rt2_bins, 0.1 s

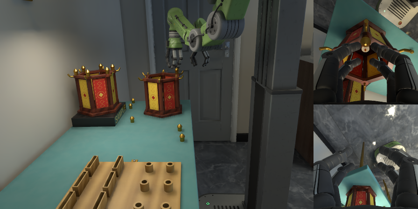R 152 -616 191, 0 0 -100, -90 43 0, 51, tips 18 -33 147, 18 33 147, -18 32 146, -18 -32 146. L 317 -277 244, 6 3 -100, -49 87 -1, 17, tips 18 17 146, 18 -17 146, -18 -17 146, -18 16 147. Base. Camera 264 1043 455, 12 -94 -31, -99 -10 -6

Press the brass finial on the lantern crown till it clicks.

0 128 128 128 128 128 128 153 128 128 128 128 128 128 128 128 128 128 128 128 128 128 128 128 128 128 235 128 127 128 128 129 128 128 129 128 128 127 128 128 128 128
